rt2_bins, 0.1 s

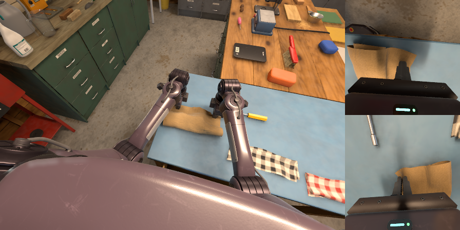R 537 -92 896, 0 0 -100, -100 0 0, 3. L 539 105 894, 1 0 -100, 100 -1 1, 0. Base. Camera 120 18 1517, 50 14 -86, 27 -96 0

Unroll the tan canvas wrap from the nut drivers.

0 128 128 128 128 128 128 242 128 128 128 128 128 128 255 128 128 128
